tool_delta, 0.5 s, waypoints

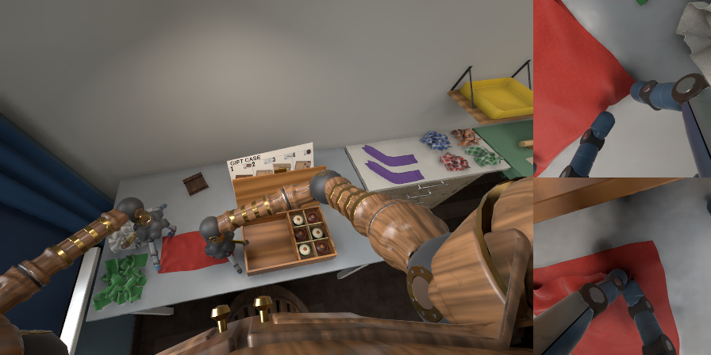R -189 983 263, 0 100 1, -76 0 -65, 0, tips 0 -6 182, 116 0 177, 0 12 182, -116 0 177. L -476 957 323, 0 100 0, -98 0 -18, 33, tips 0 26 179, 146 0 157, 0 -26 179, -146 0 157. Base. Camera 1010, 0 83 56, 100 0 0

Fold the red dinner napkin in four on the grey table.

R522502500500500500500t500516492i499500500m500478487r501500500 L500500500500500500501t500500500i500500500m500499500r500500500 B500500500
